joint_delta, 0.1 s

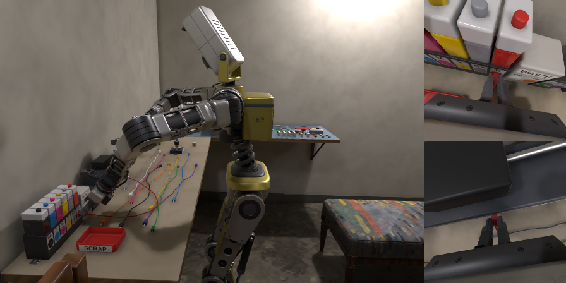R joints 87 24 -121 83 -117 48 -104, 555 -127 57, 41 0 -91, 1 -100 0, 11. L joints 84 44 -123 96 -153 42 -86, 551 237 57, 64 0 -77, 0 -100 0, 11. Torso joints 452. Base. Camera 43 1190 579, 5 -96 -26, -100 -6 1

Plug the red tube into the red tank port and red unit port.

R501501500503499503504490 L500502499504498502502490 B500500500
